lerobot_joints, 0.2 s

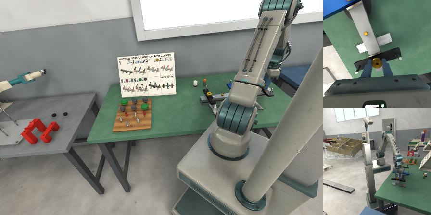R joints 85 34 -7 100 5 46 -126, 58 -523 921, 0 0 -100, 52 -85 0, 28. Torso joints 514. Base. Camera -33 451 1451, 56 -54 -63, -74 -66 -9
{"j1.pos": 84.8, "j2.pos": 33.9, "j3.pos": -7.2, "j4.pos": 99.9, "j5.pos": 5.4, "j6.pos": 46.3, "j7.pos": -125.9, "grip.pos": 25, "t1.pos": 513.8, "forward.pos": 0.0, "left.pos": 0.0, "turn_left.pos": 0.0}

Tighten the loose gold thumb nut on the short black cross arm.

{"j1.pos": 79.8, "j2.pos": 34.4, "j3.pos": -13.8, "j4.pos": 100.0, "j5.pos": 10.4, "j6.pos": 46.7, "j7.pos": -102.9, "grip.pos": 0, "t1.pos": 513.8, "forward.pos": 0.0, "left.pos": -0.1, "turn_left.pos": 0.0}
